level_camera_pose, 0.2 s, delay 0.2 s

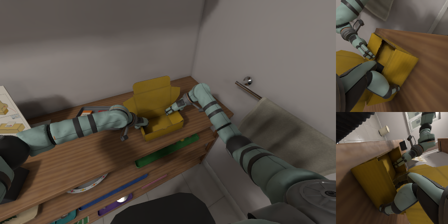R 38 517 471, -23 92 32, -91 -9 -40, 53, tips 13 9 105, 18 77 105, 3 72 105. L -131 540 378, -20 95 25, -90 -8 -42, 3, tips 13 -28 103, 18 -43 105, 4 -44 104. Base. Head -13 43. Camera 1420, 1 74 68, 100 -2 0
R510629368477592532409491460053t500500500i500500500m500500500 L467635344480595525410492458003t500500500i500500500m500500500 B500500500 E500500

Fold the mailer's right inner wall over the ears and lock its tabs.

R511632368483588544410504457048t500505500m500499500 L467635344480595525410492458000t504465481i497528481m500513492
